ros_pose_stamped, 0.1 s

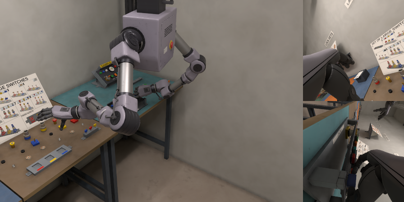R 231 -298 64, 85 -22 -49, 35 92 19, 18, tips 15 23 109, 23 67 110, 5 45 63, -12 43 56, -28 40 51. L 378 374 228, 60 22 -77, -72 -26 -64, 96, tips 15 12 123, 26 -105 124, 5 -106 125, -16 -106 122, -40 -102 103. Base. Camera -461 1251 981, 30 -82 -49, -94 -35 1
right_pose: {position: {x: 0.2309, y: -0.2977, z: 0.0637}, orientation: {x: 0.201, y: 0.838, z: -0.009, w: 0.507}}
right_gripper: {position: 0.0178}
right_thumb: {thumb_x: 0.0149, thumb_y: 0.0233, thumb_z: 0.1089}
right_index: {index_x: 0.0227, index_y: 0.0672, index_z: 0.1096}
right_middle: {middle_x: 0.0050, middle_y: 0.0449, middle_z: 0.0629}
right_ring: {ring_x: -0.0118, ring_y: 0.0427, ring_z: 0.0557}
right_little: {little_x: -0.0277, little_y: 0.0400, little_z: 0.0507}
left_pose: {position: {x: 0.3785, y: 0.3737, z: 0.2275}, orientation: {x: -0.769, y: 0.541, z: -0.197, w: 0.279}}
left_gripper: {position: 0.0960}
left_thumb: {thumb_x: 0.0150, thumb_y: 0.0120, thumb_z: 0.1231}
left_index: {index_x: 0.0259, index_y: -0.1055, index_z: 0.1244}
left_middle: {middle_x: 0.0050, middle_y: -0.1062, middle_z: 0.1253}
left_ring: {ring_x: -0.0161, ring_y: -0.1063, ring_z: 0.1217}
left_little: {little_x: -0.0397, little_y: -0.1020, little_z: 0.1032}
base: {forward: 0.0000, left: 0.0000, turn_left: 0.000}

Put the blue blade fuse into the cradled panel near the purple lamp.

right_pose: {position: {x: 0.2310, y: -0.2978, z: 0.0641}, orientation: {x: 0.201, y: 0.838, z: -0.009, w: 0.507}}
right_gripper: {position: 0.0251}
right_thumb: {thumb_x: 0.0159, thumb_y: 0.0193, thumb_z: 0.1089}
right_index: {index_x: 0.0237, index_y: 0.0734, index_z: 0.1097}
right_middle: {middle_x: 0.0050, middle_y: 0.0449, middle_z: 0.0689}
right_ring: {ring_x: -0.0118, ring_y: 0.0417, ring_z: 0.0607}
right_little: {little_x: -0.0267, little_y: 0.0380, little_z: 0.0557}
left_pose: {position: {x: 0.3784, y: 0.3734, z: 0.2274}, orientation: {x: -0.769, y: 0.541, z: -0.197, w: 0.279}}
base: {forward: 0.0000, left: -0.0001, turn_left: 0.000}
